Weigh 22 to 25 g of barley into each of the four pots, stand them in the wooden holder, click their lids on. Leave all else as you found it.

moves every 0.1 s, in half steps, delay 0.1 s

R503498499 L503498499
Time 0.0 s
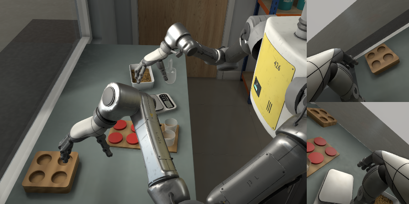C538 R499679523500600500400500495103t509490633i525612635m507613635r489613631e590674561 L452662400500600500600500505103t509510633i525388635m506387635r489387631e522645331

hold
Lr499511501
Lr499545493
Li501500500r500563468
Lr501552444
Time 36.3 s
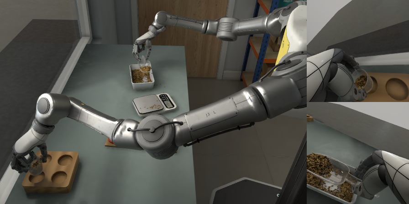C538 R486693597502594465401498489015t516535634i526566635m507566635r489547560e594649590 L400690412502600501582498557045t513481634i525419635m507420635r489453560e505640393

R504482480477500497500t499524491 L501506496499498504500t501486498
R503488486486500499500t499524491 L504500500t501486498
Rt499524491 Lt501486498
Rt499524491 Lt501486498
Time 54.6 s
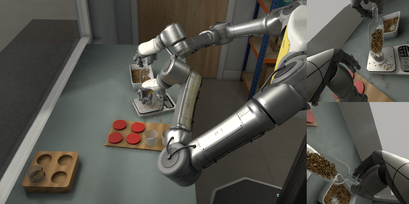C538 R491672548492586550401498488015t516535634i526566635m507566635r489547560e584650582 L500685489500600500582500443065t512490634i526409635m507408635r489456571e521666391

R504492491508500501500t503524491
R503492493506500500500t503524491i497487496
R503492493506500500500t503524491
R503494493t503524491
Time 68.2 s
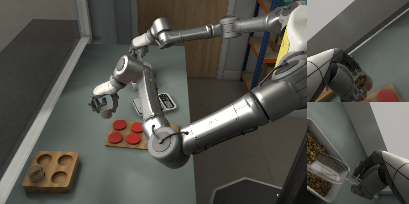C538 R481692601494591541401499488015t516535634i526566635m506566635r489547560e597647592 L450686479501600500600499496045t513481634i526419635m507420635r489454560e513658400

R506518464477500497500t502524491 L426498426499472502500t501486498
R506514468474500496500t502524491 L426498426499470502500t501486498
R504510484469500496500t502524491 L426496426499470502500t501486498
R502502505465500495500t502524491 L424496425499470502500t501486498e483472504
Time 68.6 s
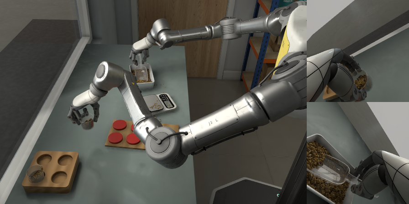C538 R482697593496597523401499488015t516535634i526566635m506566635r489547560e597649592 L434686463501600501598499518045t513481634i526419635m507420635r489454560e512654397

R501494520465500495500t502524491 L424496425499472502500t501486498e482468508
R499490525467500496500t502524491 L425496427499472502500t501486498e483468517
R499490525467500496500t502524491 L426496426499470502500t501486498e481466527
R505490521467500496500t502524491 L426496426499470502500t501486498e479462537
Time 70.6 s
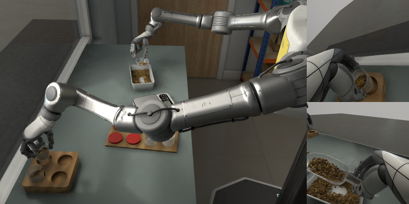C538 R484691594506586449401499488015t516535634i526566635m506566635r489547560e586640590 L400692431501600500581499558045t513481634i526419635m507420635r489454560e504640410

R503498499t501524491 Lt501486498
Rt501524491 Lt501486498
Rt501524491 L505498498t501486498
R503496497t501524491 L504506500t501486498
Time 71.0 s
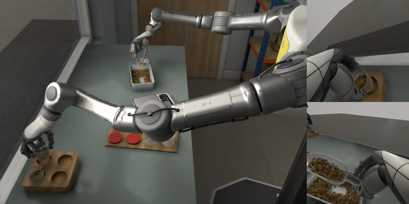C538 R484691594505586449401499488015t516535634i526566635m506566635r489547560e586640589 L400692431501600500581499558045t513481634i526419635m507420635r489454560e504640410

Rt501524491 L504516500t501486498
Rt501524491 L504522501499502502500t501486498
Rt501524491 L503526499t501486498
Rt501524491 L503524499t501486498
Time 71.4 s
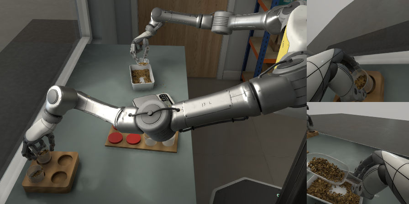C538 R484691594505586450401499488015t516535634i526566635m506566635r489547560e587640590 L400697432500600500582500558045t513481634i526419635m507420635r489454560e505641411

Rt501524491 L505520498t501486498
Rt501524491 L507510498t501486498
Rt501524491 Lt501486498
Rt501524491 Lt501486498
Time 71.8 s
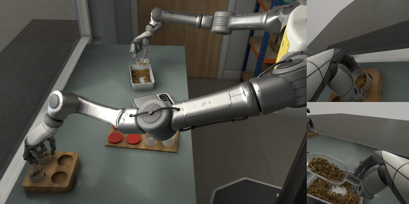C538 R484691594505586450401499488015t516535634i526566635m506566635r489547560e587640590 L400701432500600500582500557045t513481634i526419635m507420635r489454560e505642413

Rt501524491i497487496 Lt501486498
Rt501524491 Lt501489498i499506499m500506498
Rt501524491 Lt500496500i500502500m500502500
Rt501524491 Lt500501500i500499500m500499500
Rt501524491i498486495
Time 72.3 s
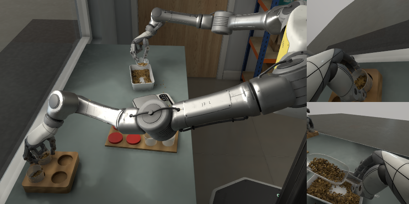C538 R484691594505586449401499488015t516535634i526567635m506566635r489547560e587640590 L400701432500600500582500557046t513482634i526419635m507420635r489454560e505642413

Rt501524491 Li500499500m500499500
Rt501524491 Lt500501500i500499500m500499500
Rt501524491 Lt500502500i500497500m500497500
Rt501524491m500490496 Lt499506500i500494500m500493500r500501503
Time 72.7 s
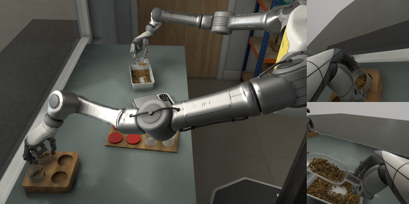C538 R484691594505586450401499488015t516535634i526567635m506566635r489547560e587640590 L400701432500600500582500558049t513483634i526417635m507418636r489454560e505642413

Rt501524491 Lt499507500i500492500m500491500r500501506
Rt501524491 Lt499504500r500501506
Rt501524491 Lr500501506
Rt501524491 L505498498r500501505
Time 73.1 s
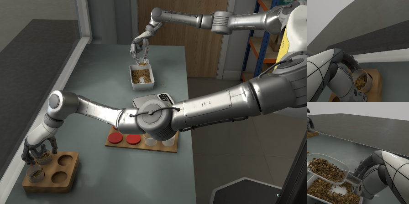C538 R484691594505586449401499488015t516535634i526567635m507566635r489547560e587640590 L400701432500600500582500558064t512490634i526410635m507409636r489455565e505642413

Rt501524491 Lr500501504
Rt501524491
Rt501524491
Rt501524491
Rt501524491
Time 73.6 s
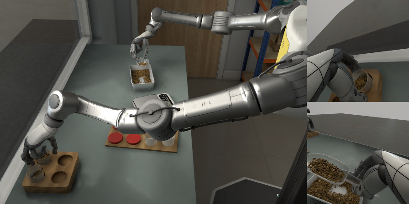C538 R484691594505586449401499488015t516535634i526567635m507566635r489547560e587640590 L400701432500600500582500558065t512490634i526409635m507408636r489456571e505642413

Rt501524491 L505496498
R502492505506500500500t501524491 L505482498
R502486512514502501500t501524491 L507464498
R503480520523502503500t501524491 L520446504500506500500
R502476527531500504500t501524491 L541438510500514500500
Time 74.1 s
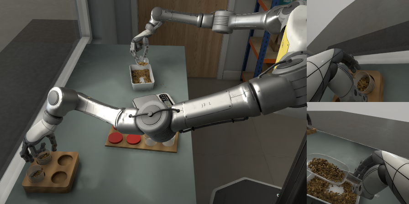C538 R484690596505590456401500489015t516535634i526567635m507566635r489547560e588640591 L401696432500600500582500557065t512490634i526409635m507408636r489456571e505642411

R502472529537500504500t501524491 L565456515500526500500e513524417
R501472524537502504500t501524491 L586484521501536498500
R501472520536502506500t501524491 L597500526501538496500
R502474518536500506500t501524491 L597502527501538496500
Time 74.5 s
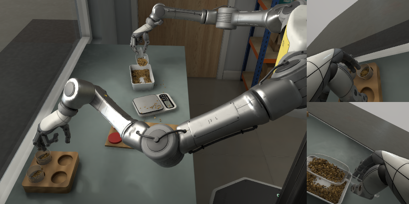C538 R483685603502598481401500490015t516535634i526567635m507566635r489547560e592637594 L416688436499600500592501539065t512490634i526409635m507408636r489456571e509648392

R502476516535500503500t501524491 L596502529501540498500
R502476512535500503500t501524491 L597502527501540498500
R502480507536500506500t501524491 L597502527501540496500e527516448
R502486505536502506500t501524491 L597502527500540496500e523510453
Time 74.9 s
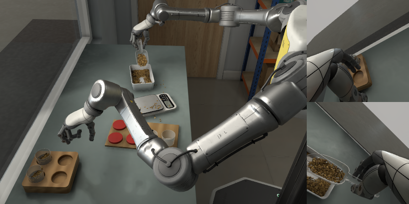C538 R483680608499600508401500490015t516535634i526567635m507566635r489547560e596635597 L436689442498600500599502511065t512490634i526409635m507408636r489456571e517656378

R504504501533502504500t500524491e504506500 L597502527499540497500e524510460
R503522497529500503500t500524491 L597504527501538496500e525510465
R503538493523498503500t500524491 L598504530501538496500e523508468
R503548486514500501500t500524491 L596502529501540498500e520506471
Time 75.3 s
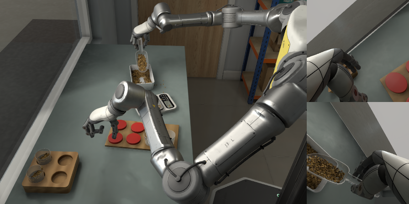C538 R483681609497596529400499490015t516535634i526566635m507566635r489547560e598636598 L454689448499600500599501486065t512490634i526409635m507408636r489456571e523658368

R504544474t500524491 L596502529501540498500e519504473
R508538464497500501500t500524491 L597504527501540498500
R506528457491500501500t500524491 L599502528501540498500
R507524455487500499500t500524491 L597502527499540497500
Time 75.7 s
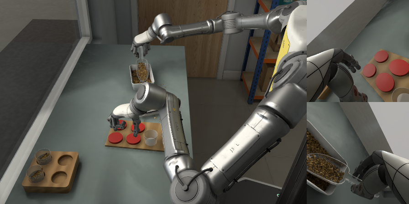C538 R484692603496594534400499490015t516535634i526566635m507566635r489547560e599643596 L477690455498600500589501454065t512490634i526409635m507408636r489456571e528659361

R508520458484500498500t500524491 L590504527500538496500
R507518462480500496500t500524491 L582506526501534496500
R505512476474500496500t500524491 L560514517501524498500
R502504494467500496500t500524491 L533522509501514498500
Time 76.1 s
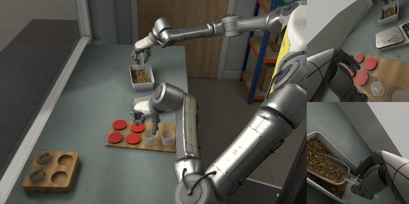C538 R485697594498598521400500490015t516535634i526566635m507566635r489547560e599646594 L495691460499600500574501433065t512490634i526409635m507408636r489456571e530661358

R499498513467500498500t500524491 L514518503
R497494523467500498500t500524491
R499490525467500496500t500524491
R497490523467500496500t500524491
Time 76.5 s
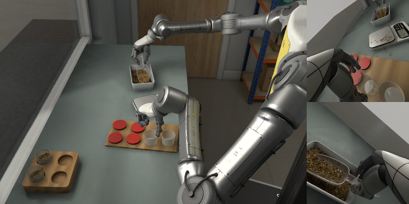C538 R485697597500600496400500491015t516535634i526566635m507566635r489547560e598644595 L498694461500600500572500430065t512490634i526409635m507408636r489456571e532662358

R497490518467500498500t500524491 L503498499
R496488509465500497500t500524491
R498486499464500494500t500524491
R499484491464500494500t500524491
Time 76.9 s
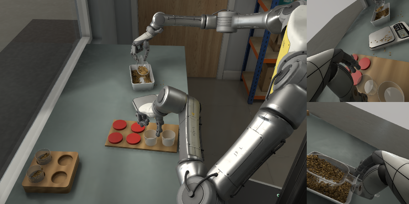C538 R484696599503596474400500490015t516535634i526566635m507566635r489547560e592641593 L498694461500600500572500430065t512490634i526409635m507408636r489456571e532662358

R502480484465500497500t500524491
R505478476465500497500t500524491
R507478477472500495500t500524491
R504482480480500496500t500524491
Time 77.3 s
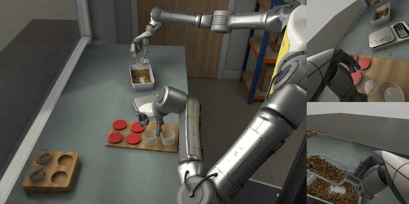C538 R484691594506584446401501490015t516535634i526566635m507566635r489547560e585639589 L498694461500600500572500430065t512490634i526409635m507408636r489456571e532662358

R503490488488500497500t500524491
Rt500524491
Rt500524491
Rt500524491i497486495
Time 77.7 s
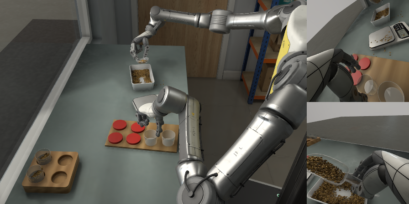C538 R484690592507580440401501490015t516535634i526566635m507566635r489547560e583638588 L498694461500600500572500430065t512490634i526409635m507408636r489456571e532662358

Rt500524491
Rt500524491
Rt500523491 L501498498
Rt500523491 L499500497
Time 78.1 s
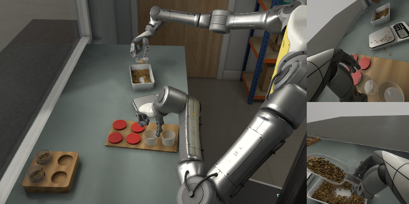C538 R484690592507580440401501490015t516535634i525567635m507566635r489547560e583638588 L498694461500600500572500430065t512490634i526409635m507408636r489456571e532662358

Rt500523491
Rt500523491
Rt500523492
Rt500523492
Rt500523492 L500502500
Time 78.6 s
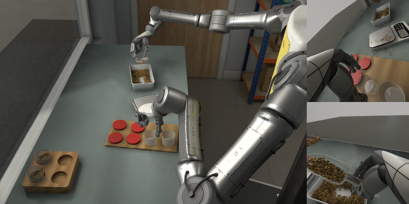C538 R484690592507580440401501490015t516535634i525567635m507566635r489547560e583638588 L498694461500600500572500430065t512490634i526409635m507408636r489456571e532662358

Rt500524491 L500512500
Rt500524491 L502524501
Rt500524491 L503534499
Rt500524491 L503536499
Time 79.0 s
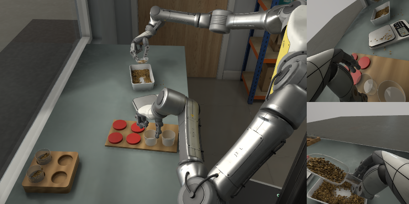C538 R484690592507580440401501490015t516535634i525566635m507566635r489547560e583638588 L497697461500600500572500430065t512490634i526409635m507408636r489456571e533663358

Rt500524491 L503530499
Rt500524491 L502520501
Rt500524491
Rt500524491
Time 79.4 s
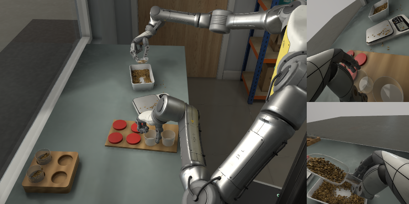C538 R484690592507580440401501490015t516535634i525566635m507566635r489547560e583638588 L498703461500600500572500430065t512490634i526409635m507408636r489456571e536666358

R503496497t500524491 Lt500499500i500502500m500502500
Rt499524491 Lt501495500i500505500m500505500
Rt499524491 Li500505500m500505500
Rt499524491 Lt501496500i500505500m500505500
Rt499524491 Lt501496500i500505500m500505500
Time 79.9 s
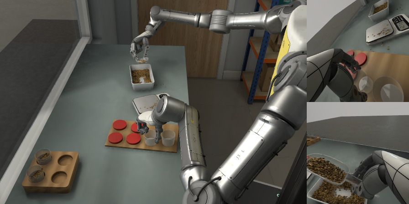C538 R484689592507580440401501490015t516535634i525566635m507566635r489547560e583638588 L498704461500600500572500430057t513486634i526413635m507412636r489456571e536667358

Rt499524491 Lt501496500i500505500m500506500
Rt499524491 Lt501496500i500505500m500506500
Rt499523491 Lt500501500i500505500m500506500
Rt499523491 Lt500497500i500501500m500501499
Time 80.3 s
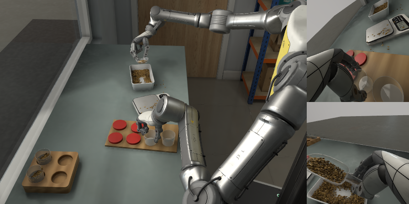C538 R484689592507580440401501490015t516535634i525566635m507566635r489547560e583638588 L498704461500600500572500430048t513483634i526418635m507418636r489456571e536667358

Rt499523492 Lt501491499i499502500m500502499r500500498
Rt499523492 Lt501484498i499503499m500503498r500500497
Rt499523492 Lt501486498i499505499m500505498r500500497
Rt499524491 Lt501486498i499508499m500508498r500500497
